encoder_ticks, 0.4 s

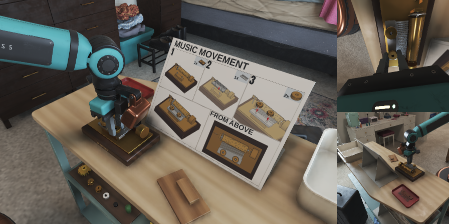R joints 15 5 107 0 68 56, 664 -163 839, 0 0 -100, 95 32 0, 23. Camera 443 -643 1304, 52 59 -62, 75 -66 1
2220,2104,3266,2048,2819,2689,23

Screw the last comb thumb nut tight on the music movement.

2219,2104,3267,2047,2819,3401,0
